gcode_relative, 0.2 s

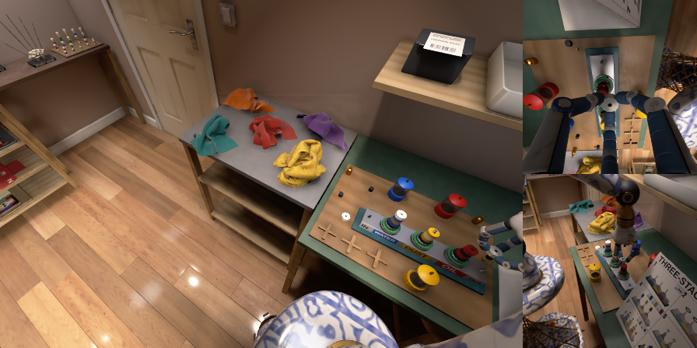R 452 -168 168, -1 0 -100, -84 55 0, 20, tips 0 -18 146, 16 9 145, -17 9 146. Base. Camera 4 193 682, 53 34 -78, 54 -84 0

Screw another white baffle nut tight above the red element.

G91 G1 X5.2 Y5.2 Z-0.1 A0.5 B-0.1 C7.4 S5.7
